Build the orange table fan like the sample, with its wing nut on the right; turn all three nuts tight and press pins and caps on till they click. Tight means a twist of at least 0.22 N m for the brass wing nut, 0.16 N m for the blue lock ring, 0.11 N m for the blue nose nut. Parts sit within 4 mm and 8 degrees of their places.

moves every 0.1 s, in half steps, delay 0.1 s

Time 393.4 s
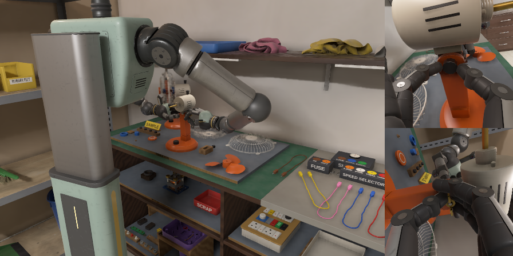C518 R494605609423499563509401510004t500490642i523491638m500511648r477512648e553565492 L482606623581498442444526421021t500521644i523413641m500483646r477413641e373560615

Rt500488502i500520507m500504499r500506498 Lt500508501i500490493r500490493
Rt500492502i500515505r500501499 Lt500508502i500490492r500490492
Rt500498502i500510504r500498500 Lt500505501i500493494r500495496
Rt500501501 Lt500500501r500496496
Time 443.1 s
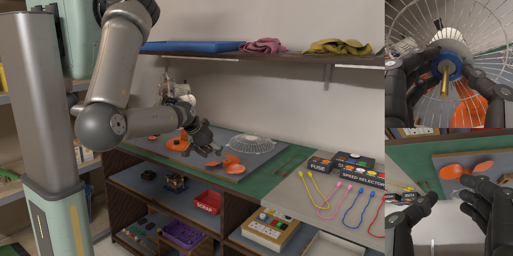C518 R518608504542576549424500565029t500476645i523523647m500522647r477523647e454548395 L479591604560498580563563454039t500526644i523479645m500469647r477480645e367572558

L498502504567500585500e506490533
L498502504567500585500e499494520
L497500506567500585500
L497500503566500584500
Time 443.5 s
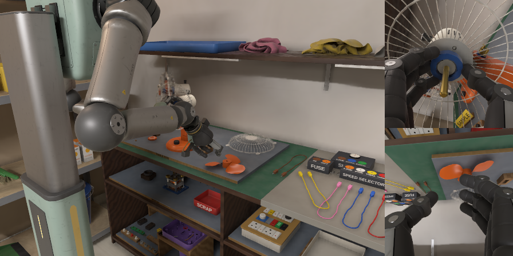C518 R518608504542576549424500565029t500476645i523523647m500522647r477523647e454548395 L479591604561497579517598491039t500526644i523479645m500469647r477480645e368571561

L497498506566500584500e492494512
L498498504567500585500
L497498503567500585500
L498498504566500584500e495494515
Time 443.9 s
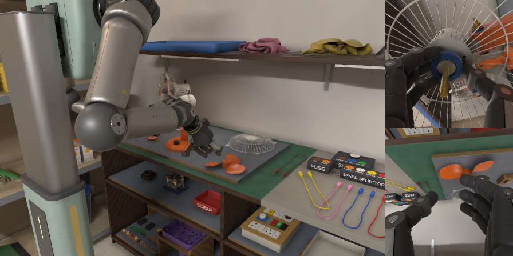C518 R518608504542576549424500565029t500476645i523523647m500522647r477523647e454548395 L478591604564497577453577542039t500526644i523479645m500469647r477480645e366569566

L498498504566500584500
L499496501566500584500e495496510
L500496503566500584500e493500501
L501496501564500582500
